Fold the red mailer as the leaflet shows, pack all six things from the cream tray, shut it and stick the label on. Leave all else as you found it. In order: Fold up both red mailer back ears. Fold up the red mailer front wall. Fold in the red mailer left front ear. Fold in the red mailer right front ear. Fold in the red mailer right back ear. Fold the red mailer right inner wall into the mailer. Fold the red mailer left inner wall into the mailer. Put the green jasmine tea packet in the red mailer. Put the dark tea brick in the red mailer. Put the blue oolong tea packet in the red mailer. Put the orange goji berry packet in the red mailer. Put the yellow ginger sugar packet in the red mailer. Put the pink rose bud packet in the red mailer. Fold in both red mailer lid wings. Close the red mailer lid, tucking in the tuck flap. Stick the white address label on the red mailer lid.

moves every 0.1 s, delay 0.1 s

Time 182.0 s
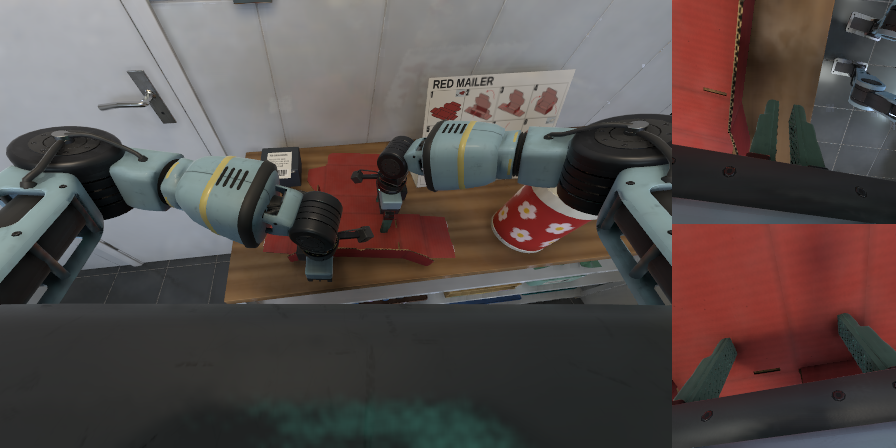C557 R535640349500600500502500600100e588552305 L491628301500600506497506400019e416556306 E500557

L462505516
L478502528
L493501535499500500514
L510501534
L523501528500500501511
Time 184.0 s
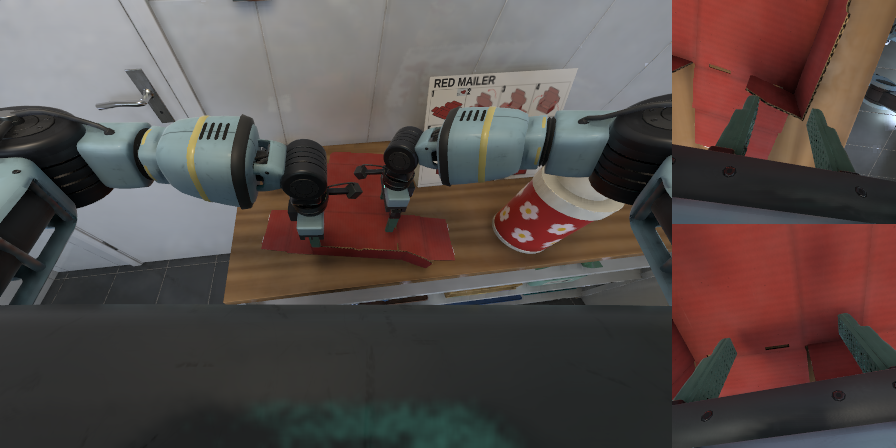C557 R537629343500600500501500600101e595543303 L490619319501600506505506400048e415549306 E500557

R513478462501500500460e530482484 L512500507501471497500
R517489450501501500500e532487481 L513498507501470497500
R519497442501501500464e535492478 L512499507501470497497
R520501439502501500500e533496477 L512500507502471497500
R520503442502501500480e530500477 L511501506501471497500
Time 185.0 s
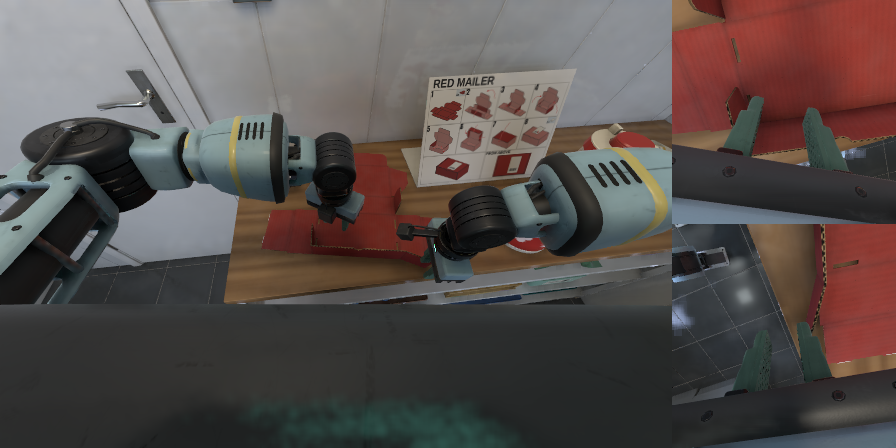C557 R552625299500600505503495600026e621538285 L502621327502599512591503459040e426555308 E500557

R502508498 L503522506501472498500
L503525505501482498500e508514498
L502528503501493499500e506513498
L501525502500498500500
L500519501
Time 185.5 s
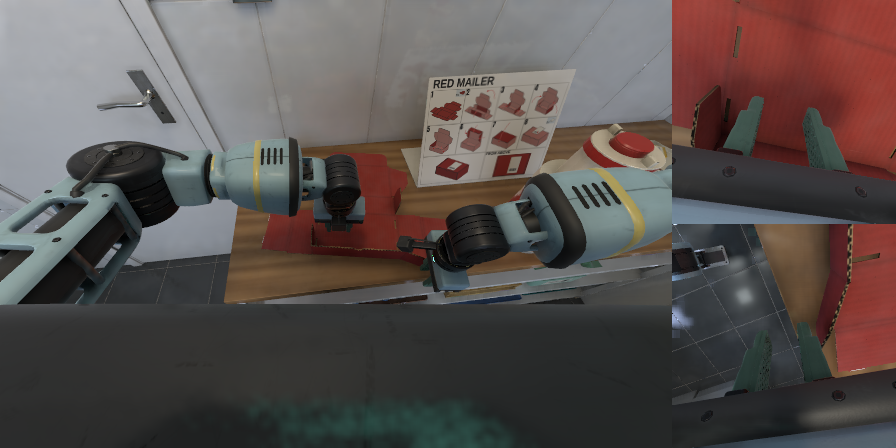C557 R554630298500600505503495600026e622541285 L504633330500599514600500497040e430563307 E500557

L500514500
L500512500
L500511500
L500511500
hold
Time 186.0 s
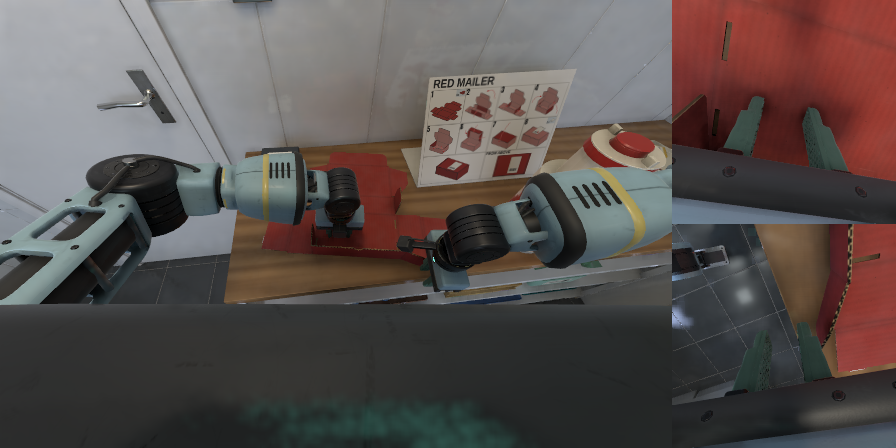C557 R554630298500600506503494600026e622541286 L504640331500599514600500497040e431567306 E500557

L499512500
hold
hold
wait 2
R501500503
hold
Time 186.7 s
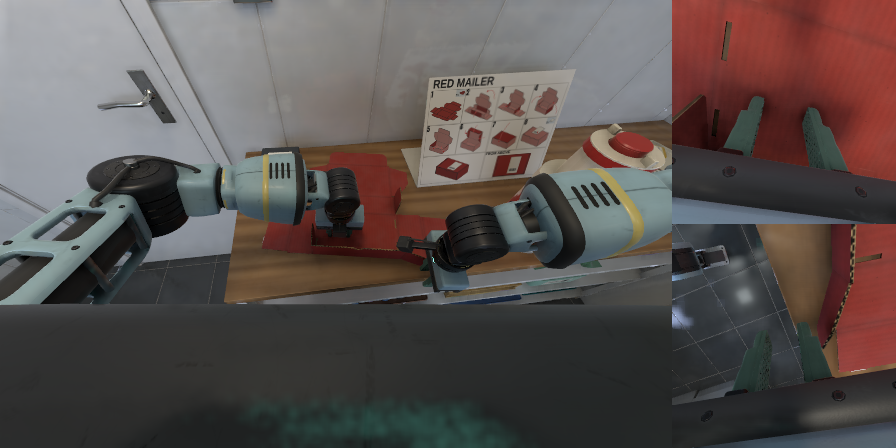C557 R554630298500600505503495600026e622541286 L504640331501599514600500497040e431567306 E500557

hold
hold
R506500515500502500500
R511500529500504500503
R507501535
R498501534500501500519
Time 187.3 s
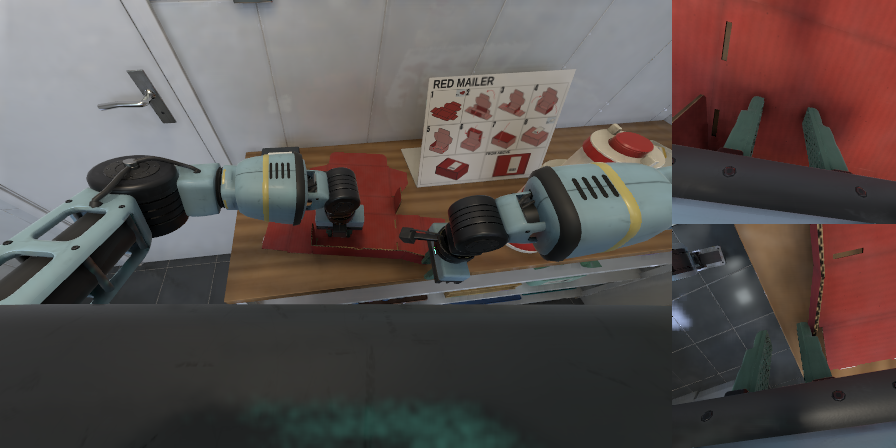C557 R556630304501600506506494600028e623541285 L504640331501599514600500497040e431567306 E500557

R486501529
R476500523e475498521
R470500515e471498522
R467500509500500500462e471501520
R468501500e475503516
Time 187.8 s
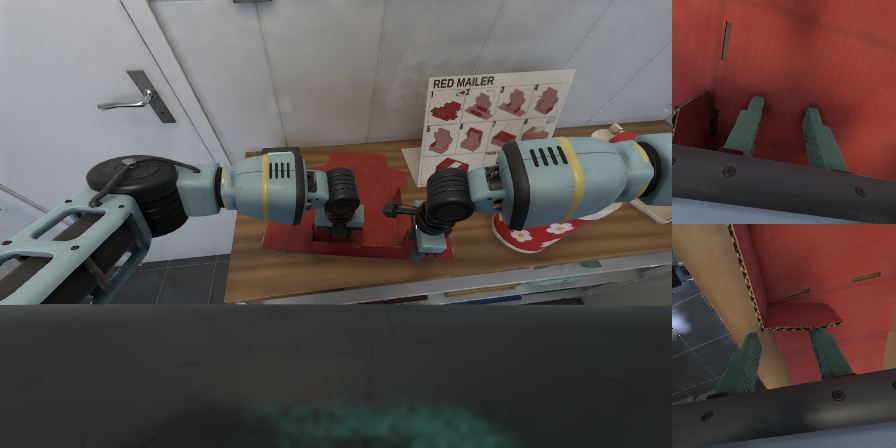C557 R548630317501600505507495600047e612540294 L504640331501599514600500497040e431567306 E500557

R471501492e478502513
R483501493
R493500498
hold
R501499503500500501533
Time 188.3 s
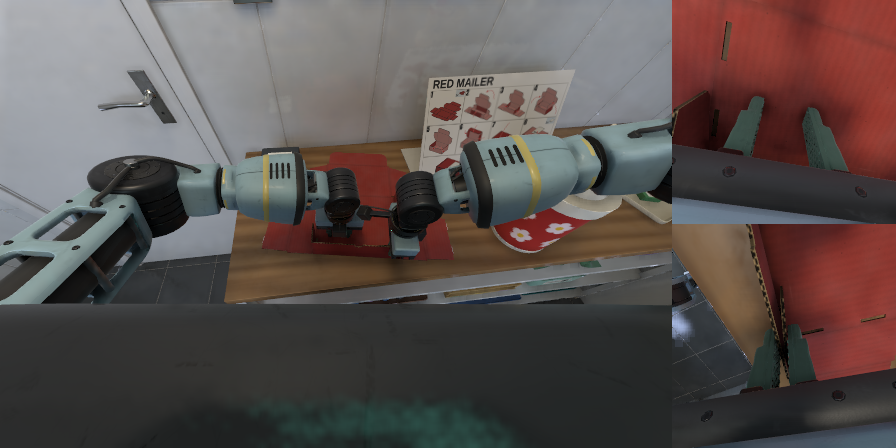C557 R536631315501600505507495600009e603541299 L504640331501599514600500497040e431567306 E500557

R509494508
R518487512500500500531
R519478510
R513474505
R507482503
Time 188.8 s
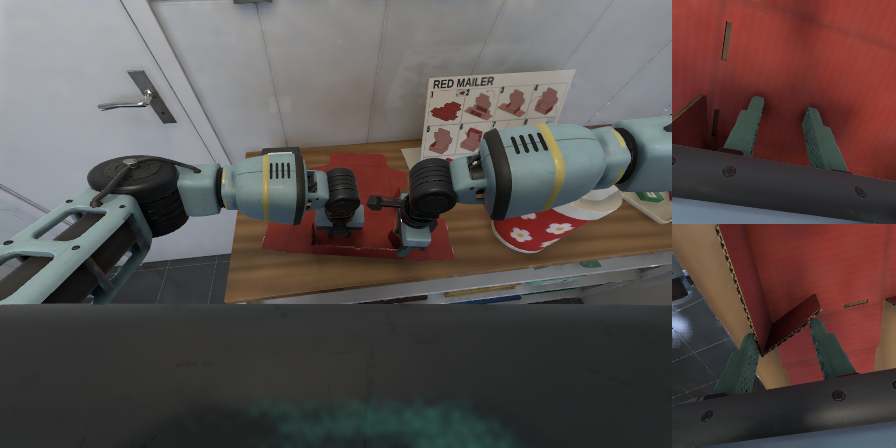C557 R542623318500600506507494600050e610537295 L504640331501599514600500497040e431567306 E500557

R503494502
R501500501
hold
hold
hold
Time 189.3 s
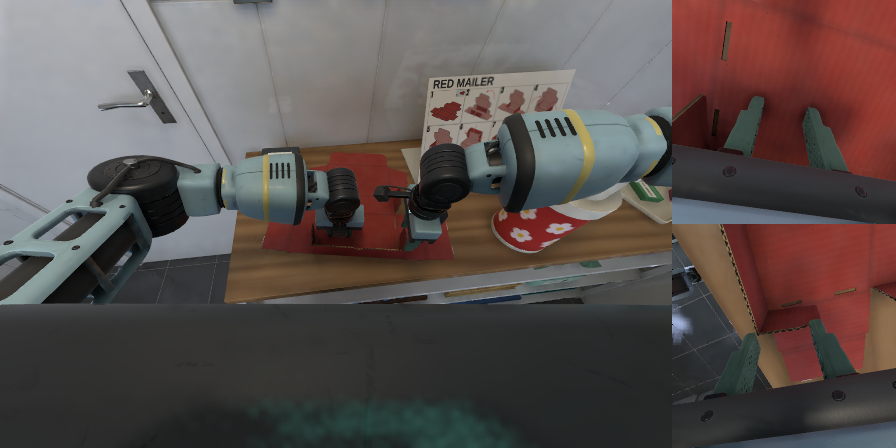C557 R543620318500600505507495600050e611536294 L504640331501599514600500497040e431567306 E500557

R503498512498512499496
R505496524496524498500e490496506
R506495529496529497496
R505494529496529497500
R505494527496528498495
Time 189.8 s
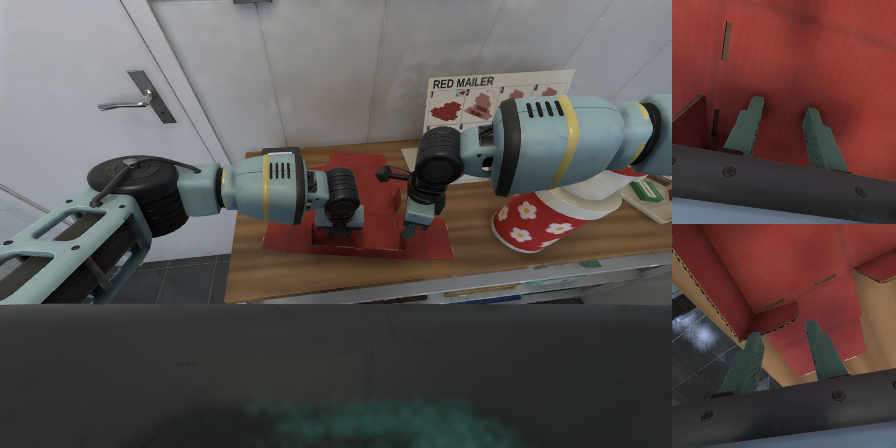C557 R545618326504600500534498594042e608535296 L504640331501599514600500497040e431567306 E500557

R506495528496528498500
R505497528496529497500
R503499528496529497500e481501510
R501502528496528498500
R500504529496528498500
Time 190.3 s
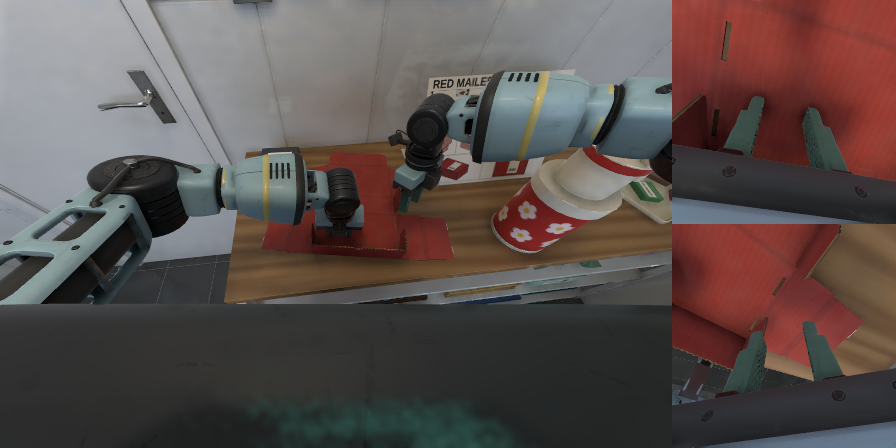C557 R547616340506599489578503563037e600536300 L504640331501599514600500497040e431567306 E500557

R500506529496528497500
R499506529496528497500
R499507527497528497500
R499508526497527498500
R499512520498520498500
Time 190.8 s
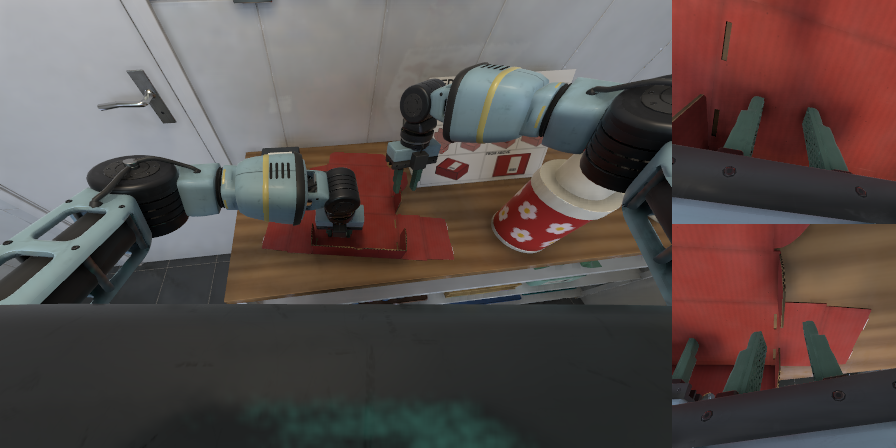C557 R547618356501598478600501510037e584544307 L504640331501599514600500497040e431567306 E500557

R499518514499512499500e479513505
R500524508
R501525504500501500495
R500517501
R500506501500500500495
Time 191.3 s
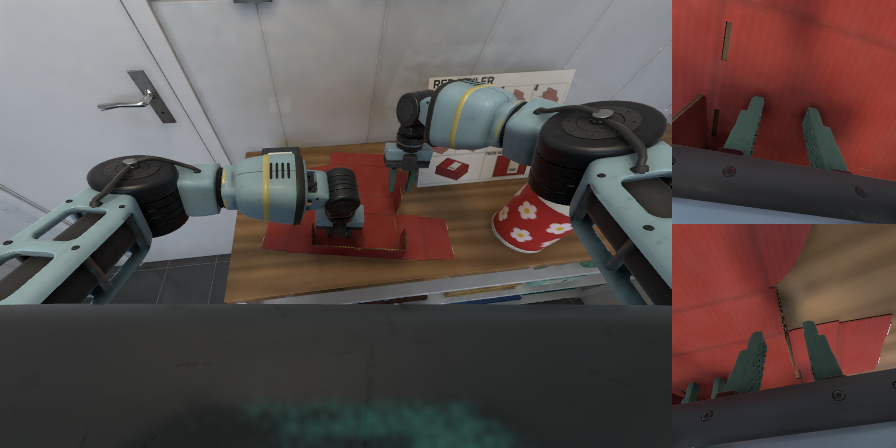C557 R547628361498597476600500493032e578551308 L504640331501599514600500497040e431567306 E500557

hold
R501501501500500500495
hold
R500501502500500500495
hold
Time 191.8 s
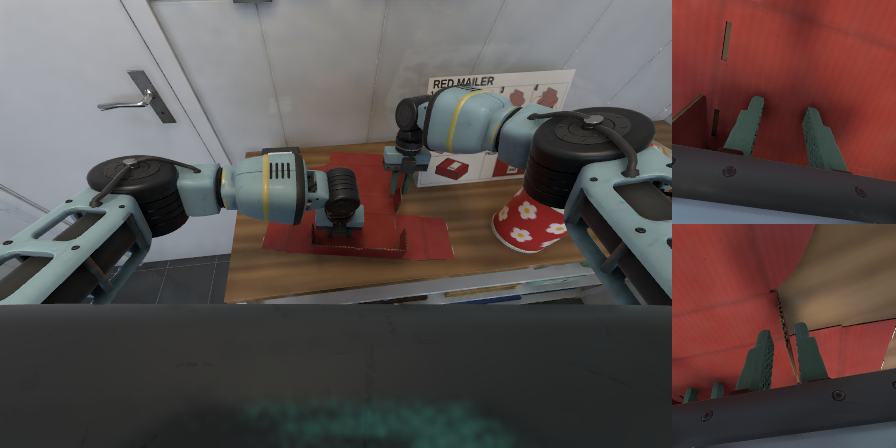C557 R547629361498597476600500493017e577552308 L504640331501599514600500497040e431567306 E500557

R500501501500500500495
hold
R501501501500500500496
hold
R500501501500500500497
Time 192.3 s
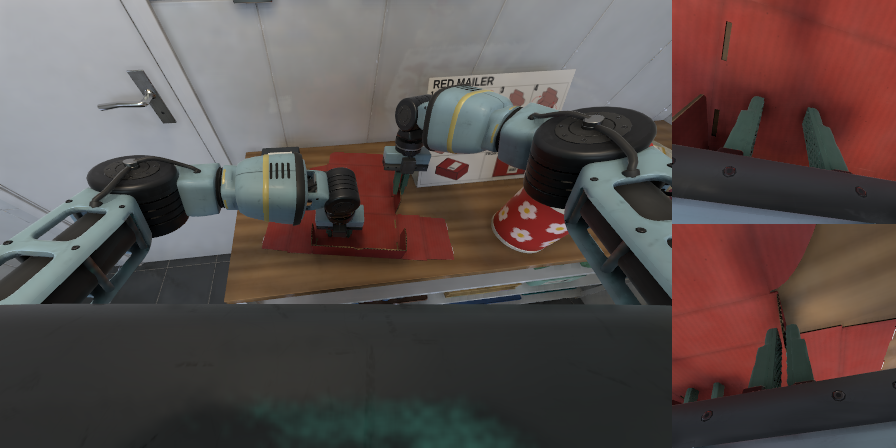C557 R547629361498597476600500493007e577552308 L504640331501599514600500497040e431567306 E500557

hold
hold
hold
R501501501499500500497
R501500501500500500500
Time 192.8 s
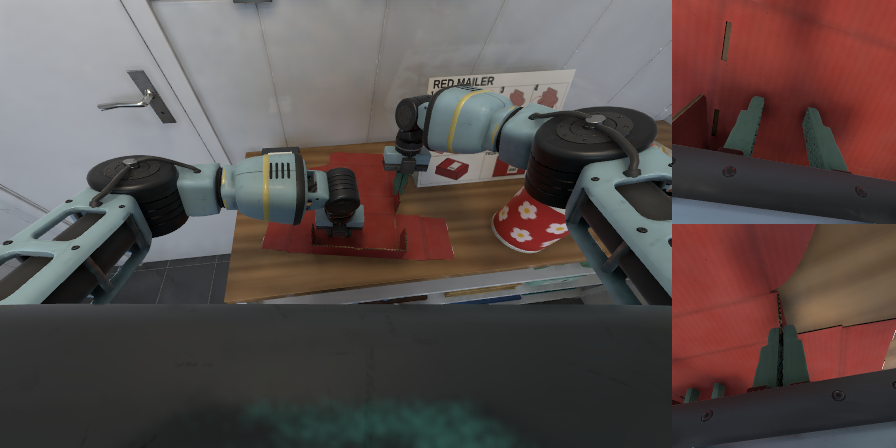C557 R547629361498597476600500493002e578552308 L504640331501599514600500497040e431567306 E500557

R501497495505499499500
R501493489509499499504
R501492483511499499500
R499491478511499499500
R497493475512499500500e528475489
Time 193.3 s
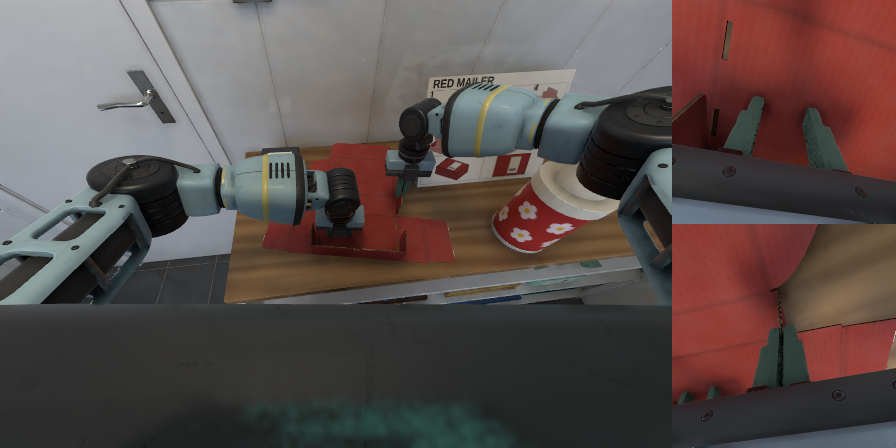C557 R547626355501600496600499492003e593542304 L504640330501599513600500496040e431567306 E500557

R496496474512498500504
R495501472511498500500
R495507471511498500500
R495513472511497500500e515504493
R495518474510497500500e515514494
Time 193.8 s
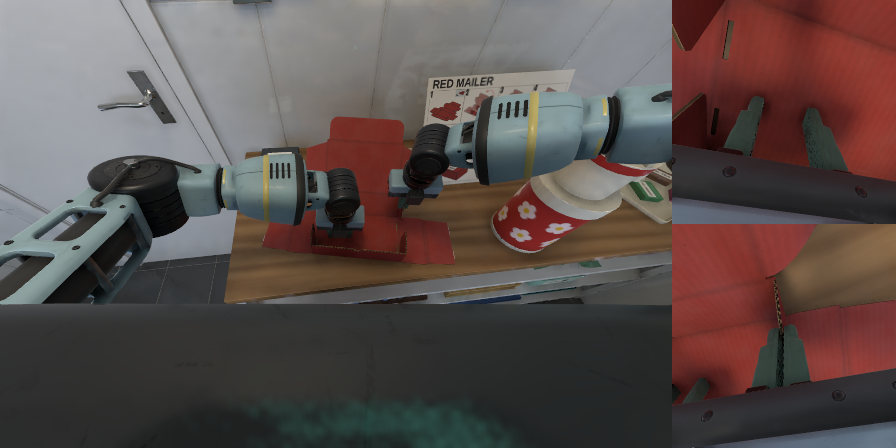C557 R546625345502598521600499491003e602534300 L504640331501599513600500496040e431567306 E500557

R496521477508498500504e509516497
R496524481505498500500e503515500
R496522486503498500500e500513501
hold
R498509499
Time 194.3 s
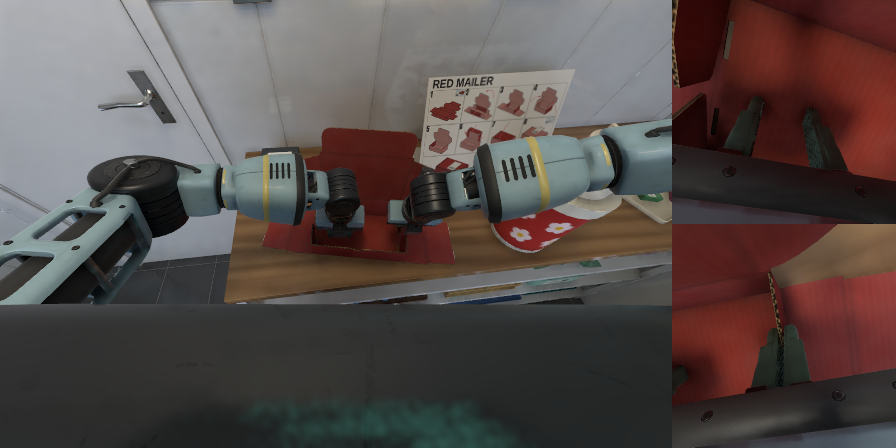C557 R546632335503593536600500492003e606539298 L504640331501599514600500496040e431567306 E500557

hold
R498507501
L496502502502499500500
L494483503506499500500
L493463504510500500500e487476504
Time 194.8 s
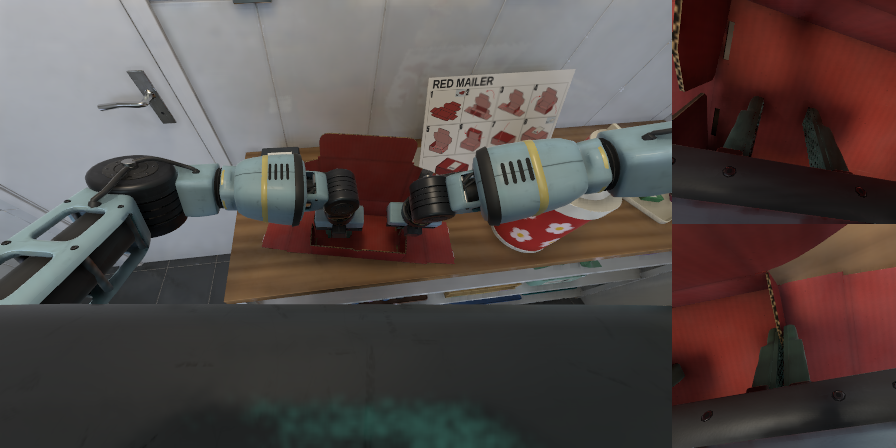C557 R545632334502594535600500493003e606540297 L503638331501599517600500497040e429566306 E500557

L494450504511501499500e486468505
R500504499499499500504 L490458501510501500500
L482471498510501500500
L474484495510502500500
L466494491510502500500
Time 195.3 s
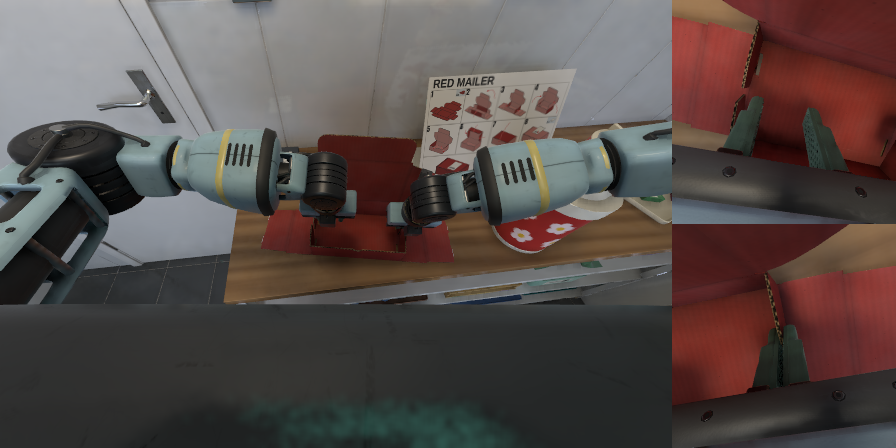C557 R545632335502594535600501493002e606540297 L495618330502593537600500494040e418554306 E500557

L470500491508501500500
L484502495504500500500
hold
hold
hold
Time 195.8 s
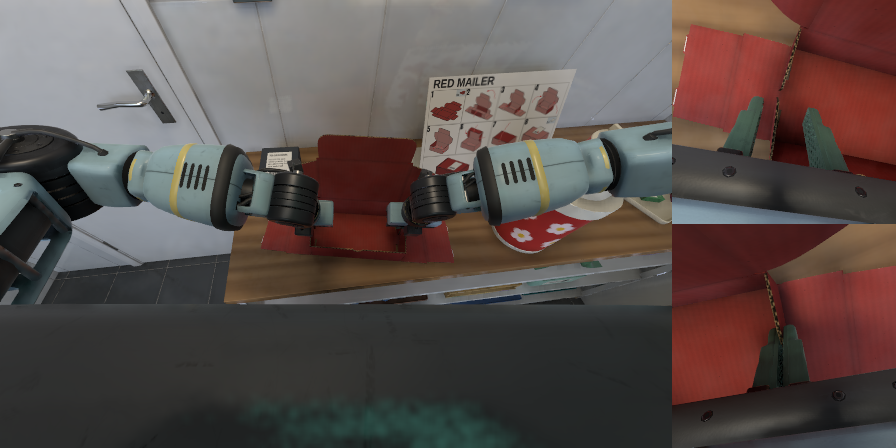C557 R545632335502594535600501494002e607540297 L487618328503590544600500494040e410554304 E500557

hold
hold
L500501501
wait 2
L499501500
hold
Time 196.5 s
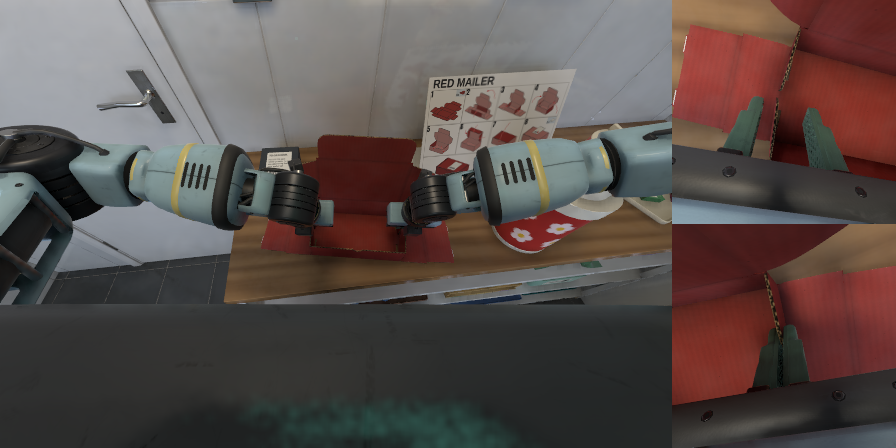C557 R545632335502594535600501494002e607540297 L487618328503590544600500494040e410554304 E500557

L500503501
L500516505e502505500
L499530509e503513499
L499535512e504517499
L501532513e506517499
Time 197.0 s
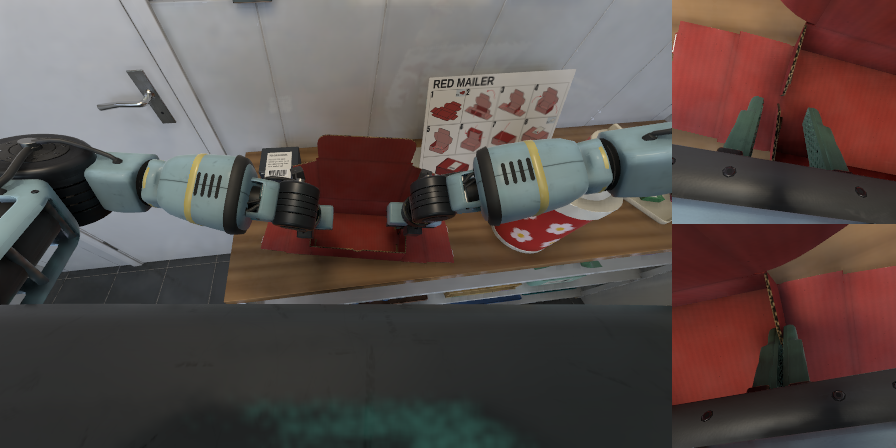C557 R545632335502594535600501494002e607540297 L487627331503590544600500494040e410557303 E500557

L501520509e505511499
L501508503
hold
L500501500500500500497
hold
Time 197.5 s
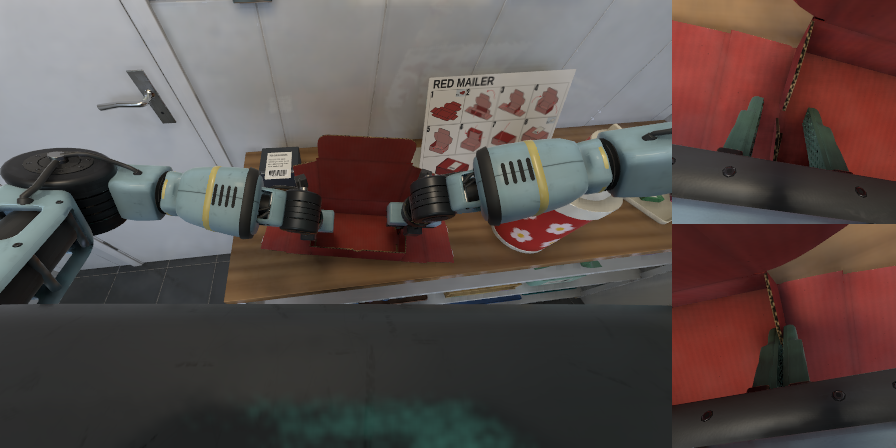C557 R545632335502594535600501494002e607540297 L487634334503590544600500494040e412562303 E500557

L500500500500500500497
hold
L500500500500500500497
hold
L500500500500500500497
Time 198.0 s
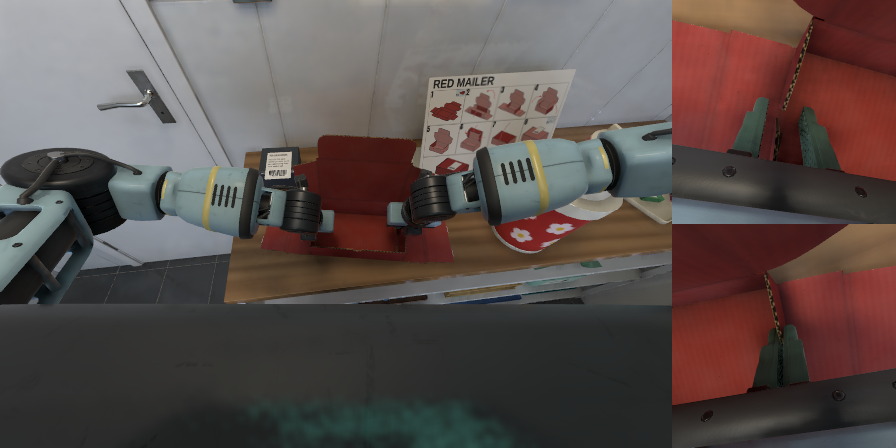C557 R545632335502594535600501494002e607540297 L487634334503590544600500494031e412562303 E500557

hold
L499500501500500500497
hold
L500501500500500500497
hold
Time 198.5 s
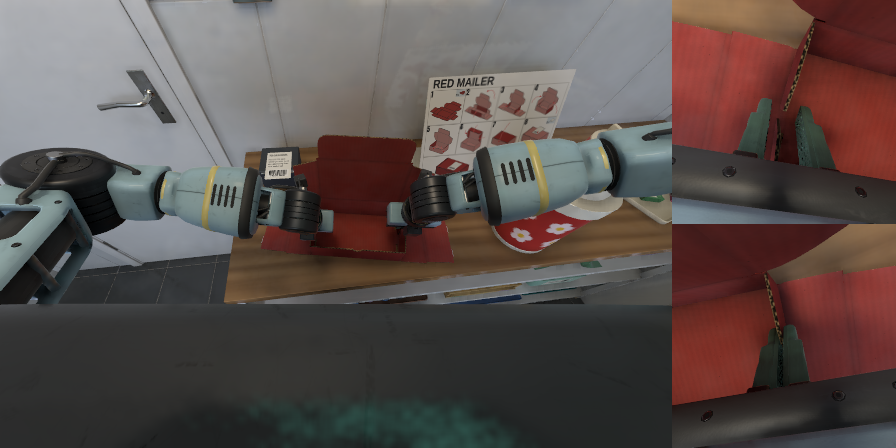C557 R545632335502594535600501494002e607540297 L487634334503590544600500494022e412562303 E500557

L500501500500500500497
L500500500
L500500500500500500497
hold
L500500501500500500497
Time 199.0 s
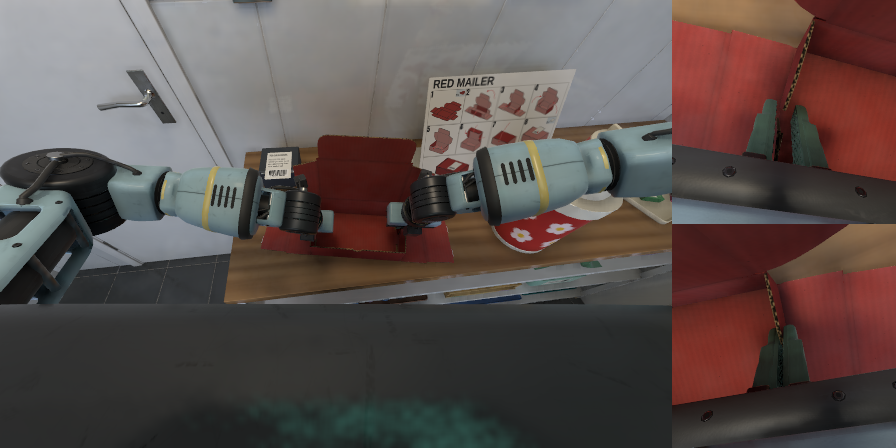C557 R545632335502594535600501494002e607540297 L487634334503590544600500494016e412562303 E500557

hold
L500500500500500500497
hold
hold
L500501500500500500497
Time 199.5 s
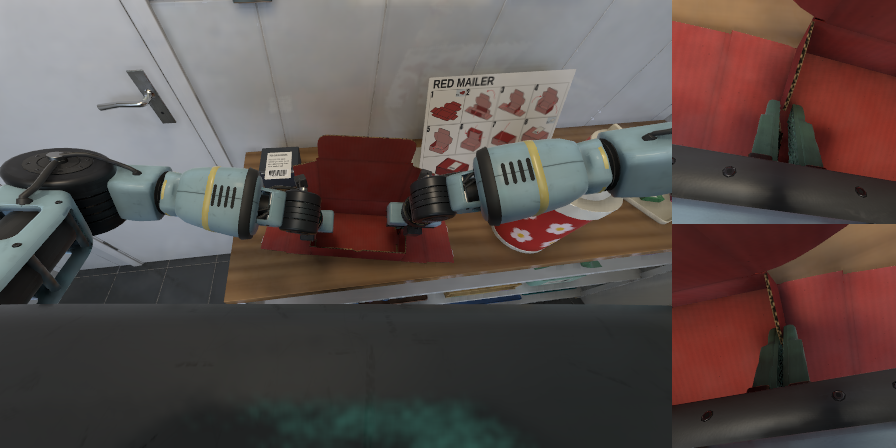C557 R545632335502594535600501494002e607540297 L487634334503590544600500494010e412562303 E500557

hold
L500501500500500500497
L500500501
hold
hold
hold
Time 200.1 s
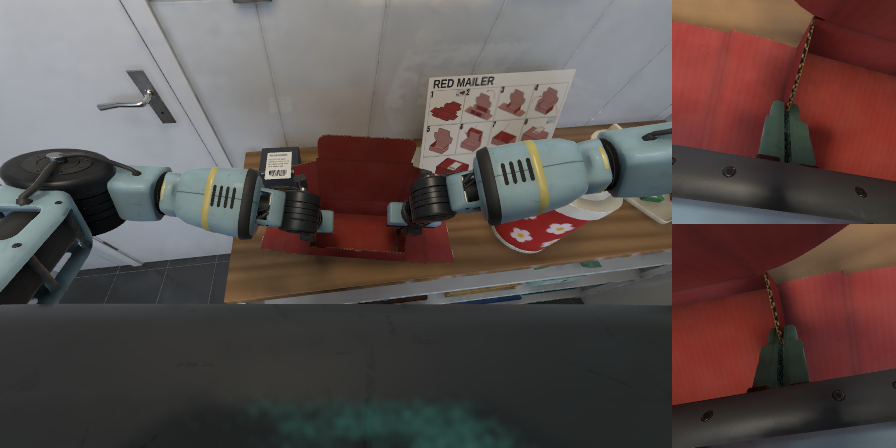C557 R545632335502594535600501494002e607540297 L487634334503590544600500493002e412562303 E500557

L500500500500500500507
L500502501
R500503500 L501507503
R500502500 L501510504
R500501500
L500510503
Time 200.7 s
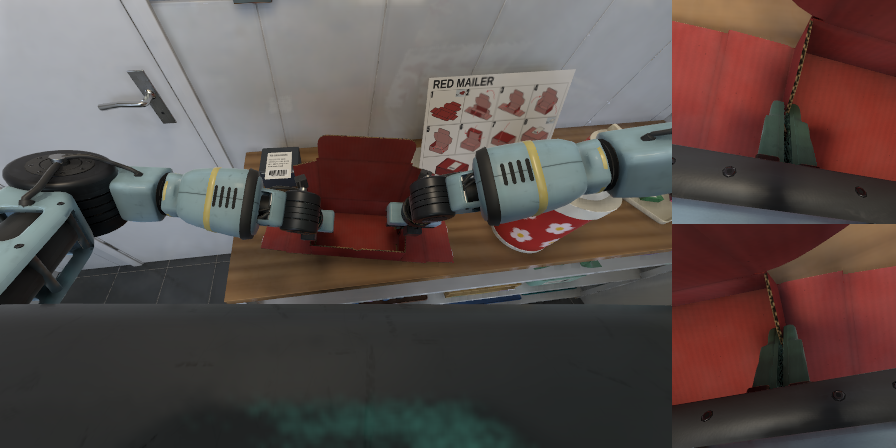C557 R545633335502594535600501493002e606540297 L488635335504590544600499493003e412563303 E500557

L500513504
L500516504500499501500
L499517502
L498516501
L498512500
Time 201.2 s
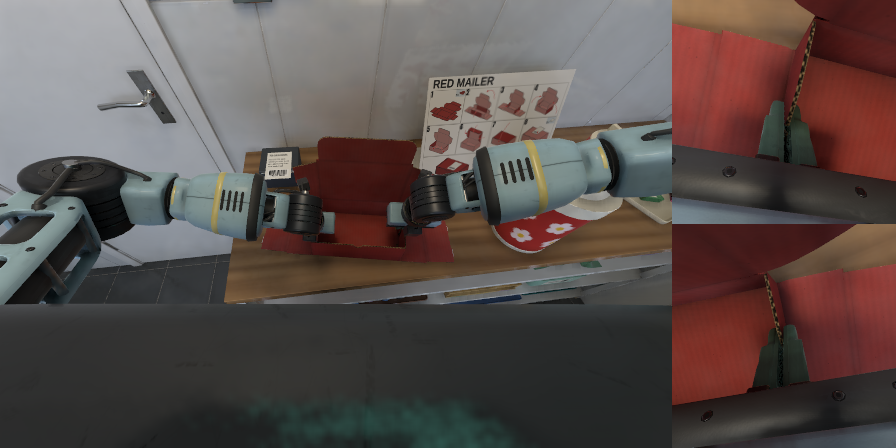C557 R545633335502594534600501494002e606540297 L488639336504590544600499493003e413566303 E500557

hold
hold
R500500501500500500490 L498511500500499501490
R500499501500500499514
hold
R500499501500500500500
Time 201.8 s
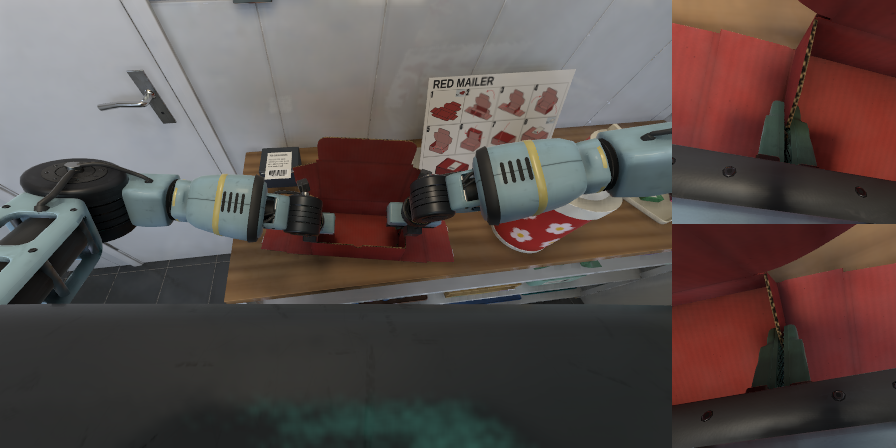C557 R545633335502594534600500493010e606540297 L488639336504590544600499493003e413566303 E500557

hold
R500498501500500500510
R500491500
R500481499
R500466497e506478494
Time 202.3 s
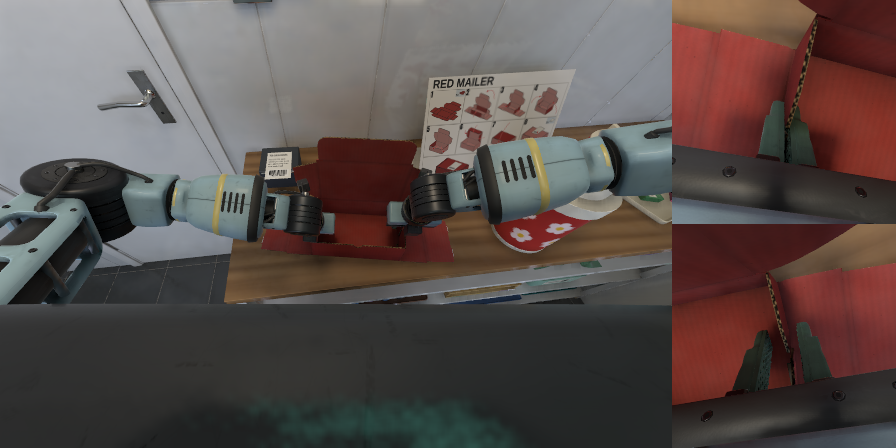C557 R545631334502594534600500494026e607539297 L488639336504590544600499493002e413566303 E500557

R499455497501500500486e507471492 Le503501501
R496451505505500499500e502471493
R493453516509501499484e497475496
R491460524511501499500e494481499
R492467530510500499500e494485500
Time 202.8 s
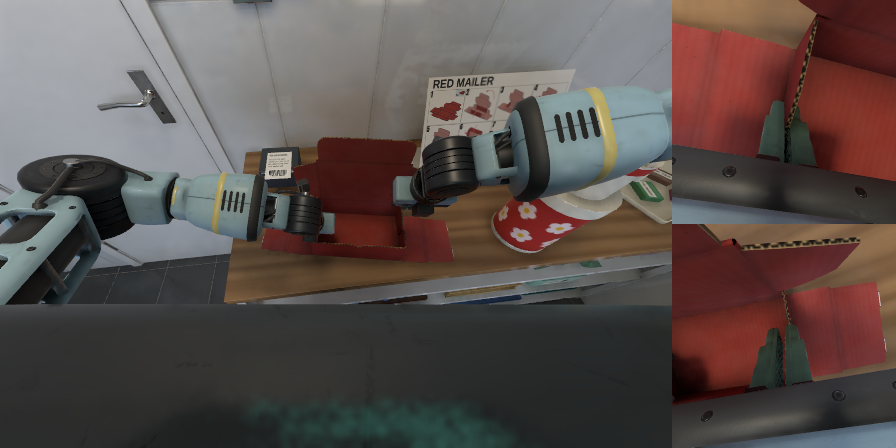C557 R543608336503591541600500493000e609526294 L488639336504590544600499493002e414564303 E500557

R496478535506500500500e493492502
R500491537e493499504
R501497538e491502506
R501496536501500500500
R501499523
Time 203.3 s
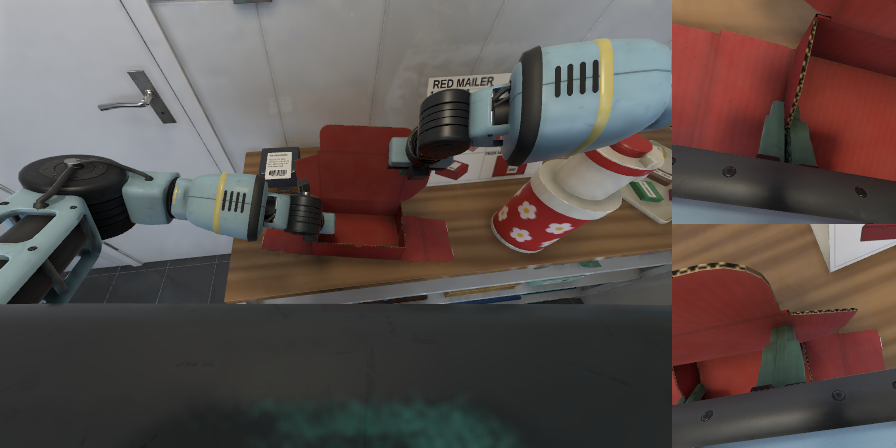C557 R542598353503587549600500493000e604523295 L488639337503590544600499494002e414565303 E500557

R501500506
R503504482
R507509463e517500490
R513514456498500500500e521500487
R518517458496500500500e522503486
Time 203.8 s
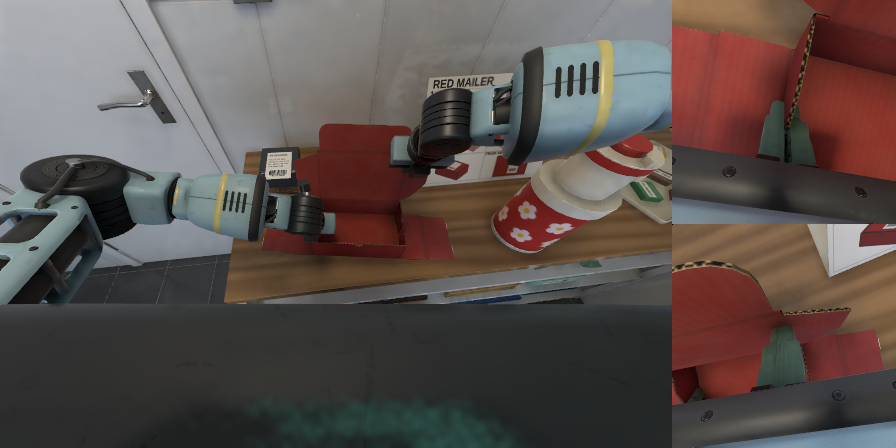C557 R543599350503586550600500493000e607523294 L488639337503590544600499494002e414565303 E500557

R527522462492500500500
R534526468489500501500
R539529471487500501500e535523474
R540529474488500501500e536526470
R544527486493500501500e533528467
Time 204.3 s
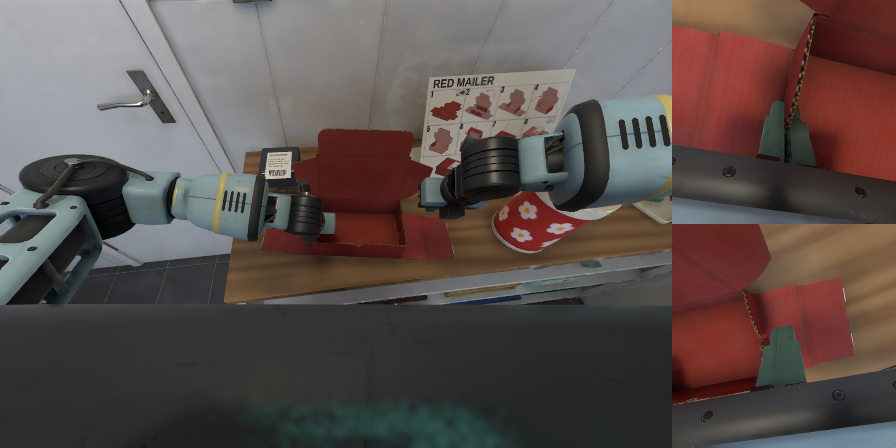C557 R559611331502593537600500493000e622529283 L488639336503590544600499494002e414564303 E500557

R547526497497500500500e527524468
R546526503e522518471
R540526504e517518475
R528530502e509521485
R514531502e502515497
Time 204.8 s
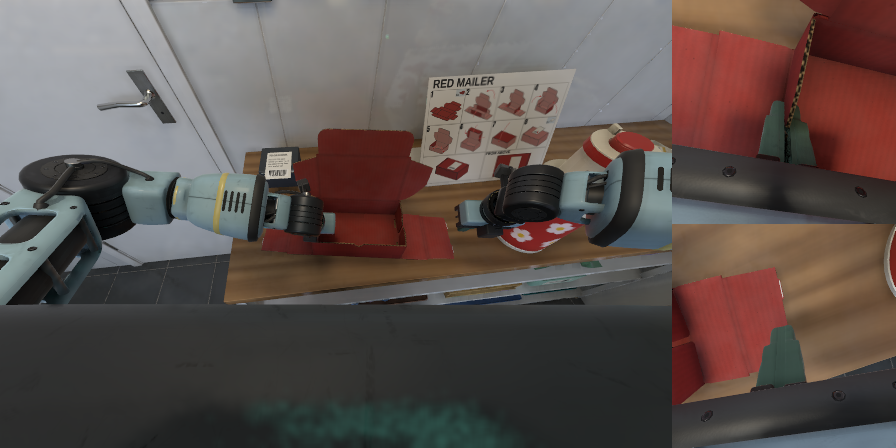C557 R582625327502595531600500493000e636541267 L488639336503590544600499494002e414564303 E500557

R505530502e497510505
R500526501
R499518501
R498514500
R499507501
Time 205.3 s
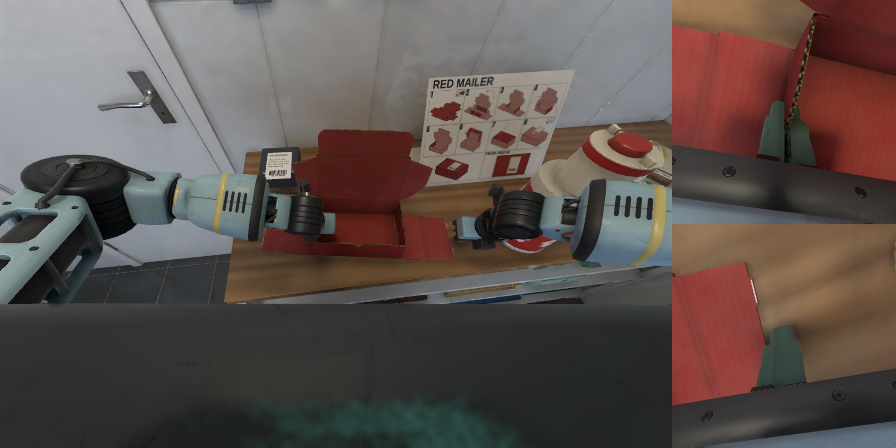C557 R586639328502595531600500493000e636548268 L488639337503590544600499494002e414565303 E500557

hold
hold
R495502501
R491501502
R488501502
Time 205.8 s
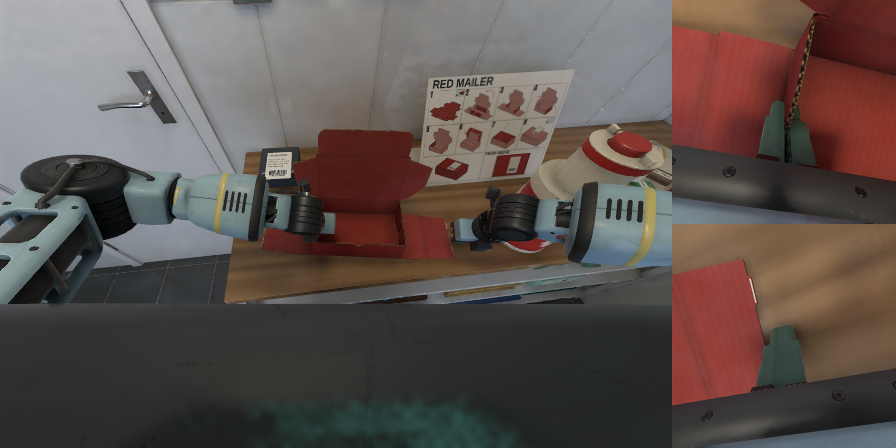C557 R585640328503595531600500493000e635549269 L488639337503590544600500494002e414565304 E500557

R490500502
R493500502
R495499502
R495494502
R495488502
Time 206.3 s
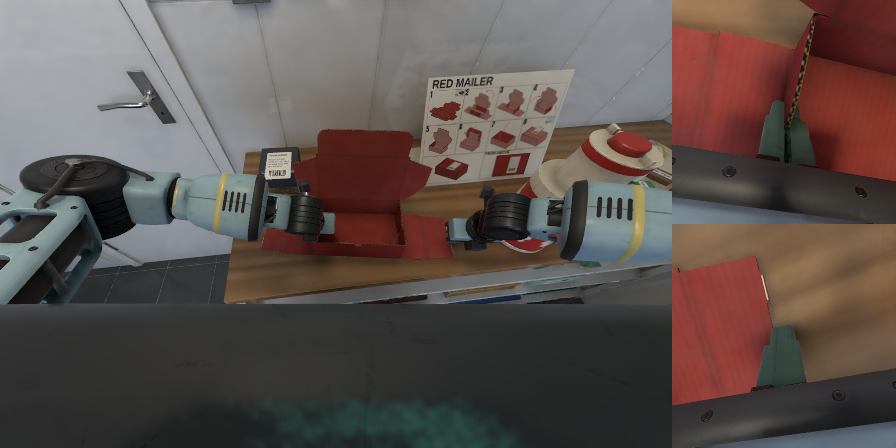C557 R583640328503595531600499492000e633549271 L488639337503590544600500494002e414565303 E500557

R492482502
R490478502e501489500
R487478502
R484481502
R481487502
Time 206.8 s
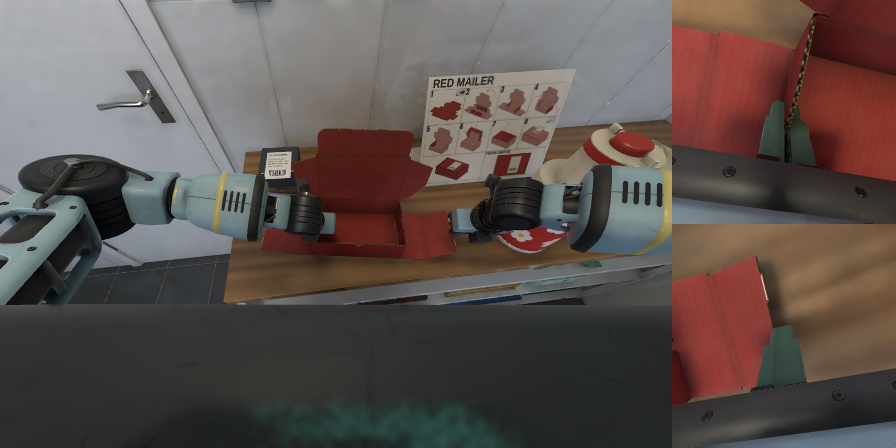C557 R579629328503595531600499493000e634544271 L488639336503590544600500494002e414564303 E500557

R479493503
R475494503
R473493503
R475488503
R476483503500500501520e488490514
